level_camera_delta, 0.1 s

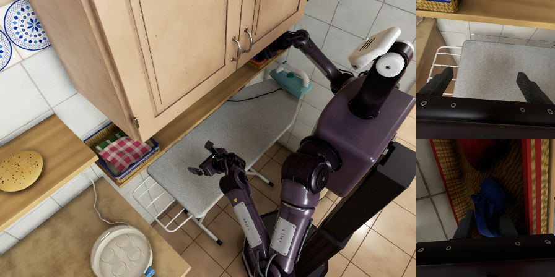R 235 969 1251, -45 70 55, 44 71 -55, 38. L -41 998 611, -55 67 50, 68 0 73, 110. Base. Camera 2140, -1 81 58, 100 2 0

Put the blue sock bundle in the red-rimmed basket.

R499498500500500500500 L500500500 B500500500
